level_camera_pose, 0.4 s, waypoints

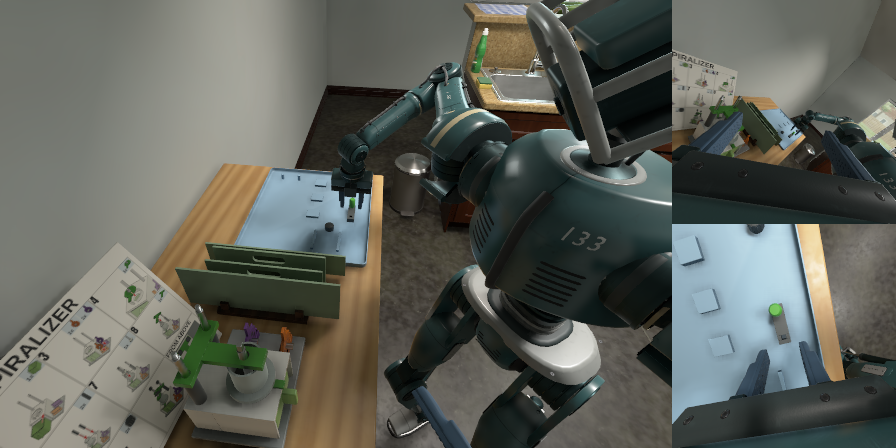R 54 635 806, 3 98 19, 99 0 -14, 42. L 23 292 74, -40 10 91, 82 -42 40, 110. Base. Camera 715, 1 66 75, 100 -1 0
R514659451503598519599500486042 L506573269460510591582458540110 B500500500

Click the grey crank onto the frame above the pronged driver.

R514673454500598520599502488042
